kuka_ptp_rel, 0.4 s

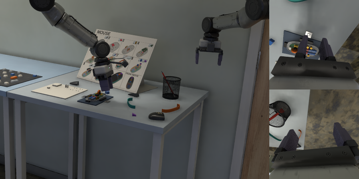R joints -57 7 2 133 5 -76 29, 55 -264 197, 0 0 -100, -43 -90 0, 94. L joints 25 47 -108 105 27 -44 -41, 112 212 75, -16 -18 -97, -79 61 2, 33. Torso joints 701. Base. Camera -1479 734 542, 89 -37 -27, -36 -93 6

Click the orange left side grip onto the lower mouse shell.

R: PTP_REL {A1 0.11, A2 -0.04, A3 -0.07, A4 -0.02, A5 -0.05, A6 -0.06, A7 0.01}
L: PTP_REL {A1 -16.01, A2 -14.81, A3 8.87, A4 -0.93, A5 -19.73, A6 -27.30, A7 31.42}
L: GRIP(20.1)
